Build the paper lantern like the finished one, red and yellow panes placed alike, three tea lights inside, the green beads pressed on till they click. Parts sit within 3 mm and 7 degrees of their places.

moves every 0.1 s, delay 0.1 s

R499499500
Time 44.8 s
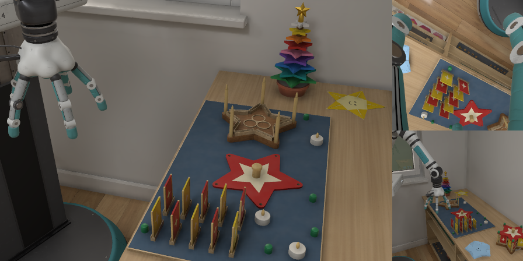C533 R432616448500600500563500578158t500410647i585472647m553573647r447573647l415472647e396479508

Ri502499499l498499499
Ri510497495l490497495
Ri519494489l481494489
Ri519494489l481494489
Ri516495489l484495489
Ri512496490l488496490
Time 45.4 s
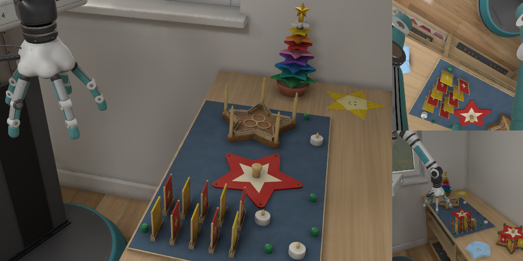C533 R432616448500600500563500578158t500410647i603466637m553573647r447573647l397466637e396479508

hold
hold
R499499501500501500500
R499496502500504500500t500504500m498497500r502497500
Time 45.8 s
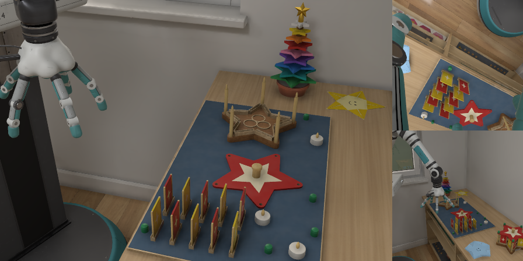C533 R432616448500600500563500578158t500410647i612463629m553573647r447573647l388463629e396479508

R500492503500509500500t500507500m496494500r504494500
R503490507500514500500t500510500m494492500r506492500
R506491512500517500500t500511500m494491500r506491500
R507494515500519500500t500509500m494491500r506491500
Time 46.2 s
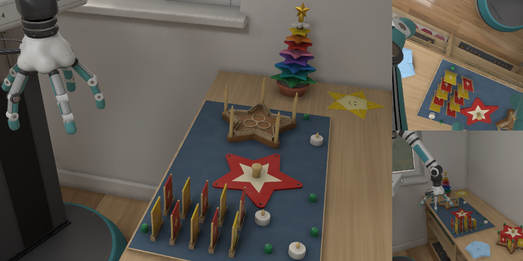C533 R433613450500600500574500567146t500419647i613463629m548566647r452566647l387463629e395478511

R507497515500519500500t500507500m498497500r502497500
R507498515500519500500t500504500m498497500r502497500
R506499515500519499500t500498500i500500501m498497500r502497500l500500501
R506501515500519499500t500511502i499501502m490486501r510486501l501501502
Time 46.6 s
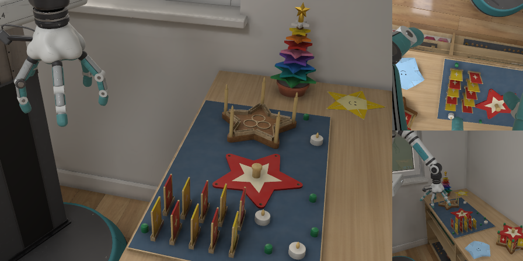C533 R437612456499600500590501543131t500427647i613463629m544560647r456560647l387463629e395476515

R506503514500519500500t500498500i500500501m499499500r501499500l500500501
R505505511500515500500t500501499
R503506507500511500500m504506499r496506499
R500503504501506500500
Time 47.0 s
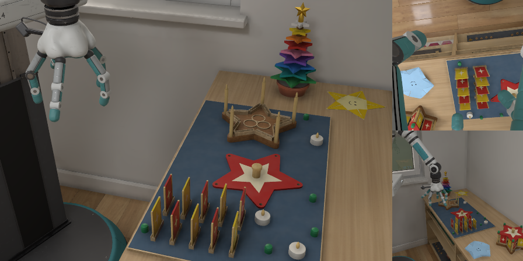C533 R439614461499600500598501519125t500428647i612464630m541556647r459556647l388464630e397476515

R499500501i502499498l498499498
hold
hold
Ri500500499l500500499
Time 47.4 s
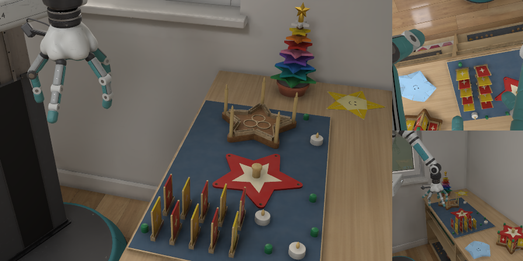C533 R440614462499600501599501516128t500428646i613463629m542558647r458558647l387463629e397477515

hold
R498499501
hold
Ri501500500l499500500
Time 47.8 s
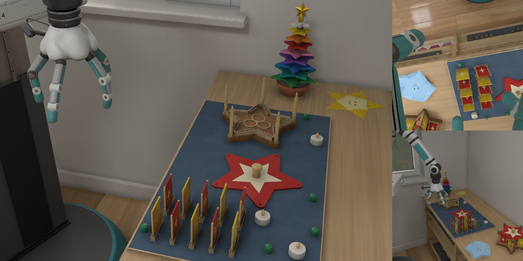C533 R440614462499600501599501516128t500428646i612463629m542558647r458558647l388463629e397476515

R498499500i500500501l500500501
Ri500500501l500500501
hold
R500494503t500503500m498498500r502498500
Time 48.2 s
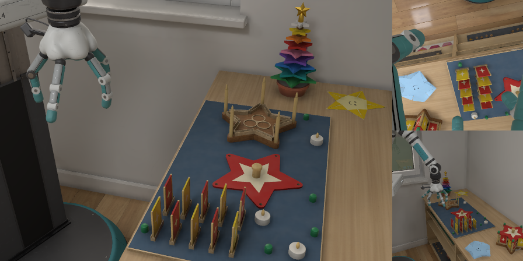C533 R439614462499600501599501516128t500428646i613463629m542558647r458558647l387463629e397476515

R503485509t500507500m496495500r504495500
R509480519t500510500i501500499m494492500r506492500l499500499
R517482532t500510500m493491500r507491500
R522487542t500507500m493490500r507490500
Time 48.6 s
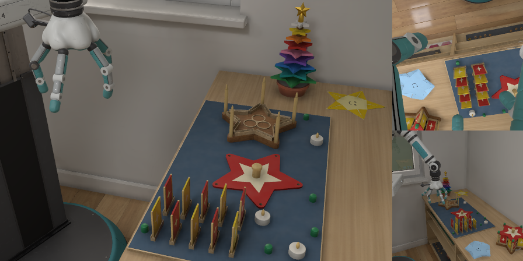C533 R442608468499600500599500516114t500436646i612464630m538553647r462553647l388464630e394474523

R523491545t500505500m493490500r507490500
R523495545t500504500m493490500r507490500
R524498545t500505500m493490500r507490500
R524499545t500507500m493490500r507490500
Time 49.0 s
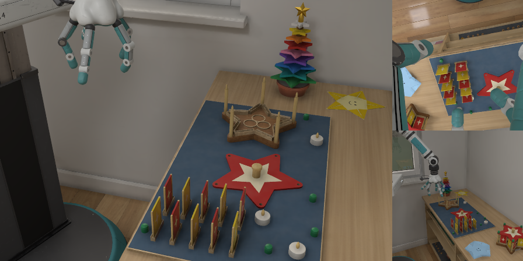C533 R453605487499600500599501516091t500443646i611464631m530542647r470542647l389464631e394472530

R523500546t500509500m493490500r507490500
R523501546t500511500m493490500r507490500
R523502545t500511500m494491500r506491500
R521503539t500511500m497496500r503496500
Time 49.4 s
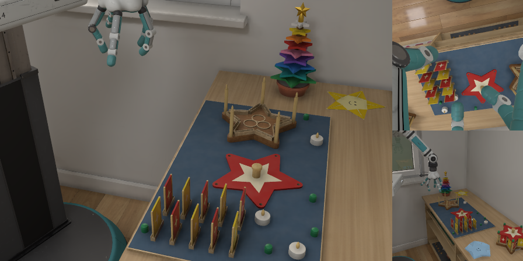C533 R464606507499600500599501516065t500453647i611464631m522530647r478530647l389464631e397472535

R516505530t500511500m497497500r503497500
R509505519501501499500t500503499m497497499r503497499
R503502508t500513495i499500500m491487495r509487495l501500500
Rt500502500i502499498m500499500r500499500l498499498
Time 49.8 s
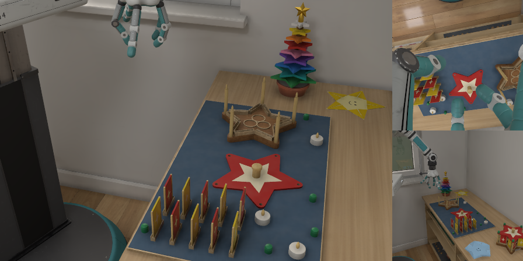C533 R470608518499600500599501515051t500464646i611464631m518526647r482526647l389464631e400473537

Rt500502501i502499498l498499498
Rt500496502m503504501r497504501
Rt500500501m502503501r498503501
B501500501
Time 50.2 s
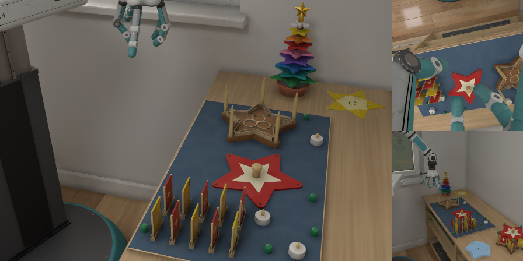C533 R470608518500600500599500515047t500466646i612463630m518524646r482524646l388463630e400473537

B505501509
Rt500501500 B514502523
B525503539
B534505553
